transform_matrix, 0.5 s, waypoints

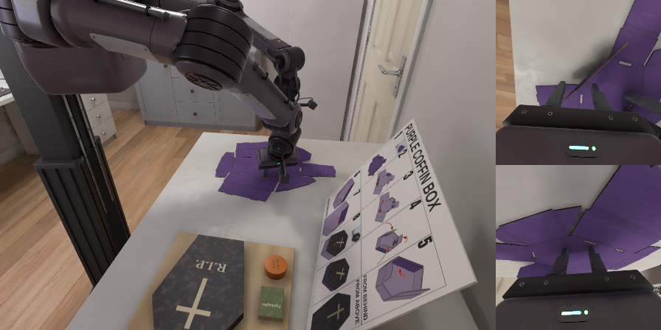R 480 2 818, -7 53 -84, -99 -13 0, 38. L 530 127 839, 0 0 -100, -4 -100 0, 50. Base. Camera 388 -748 1320, 2 84 -54, 100 -3 -2
right matrix: 0.113 -0.991 -0.071 0.480 -0.837 -0.133 0.531 0.002 -0.536 0.000 -0.844 0.818; gripper: 0.038
left matrix: 0.999 -0.038 -0.001 0.530 -0.038 -0.999 -0.002 0.127 -0.001 0.002 -1.000 0.839; gripper: 0.050
base: 0.000 0.000 0.000

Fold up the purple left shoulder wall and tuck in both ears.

right matrix: 0.112 -0.991 -0.072 0.479 -0.841 -0.133 0.525 0.001 -0.530 0.001 -0.848 0.810
left matrix: 0.821 0.571 -0.002 0.529 0.571 -0.821 -0.002 0.112 -0.003 0.000 -1.000 0.825
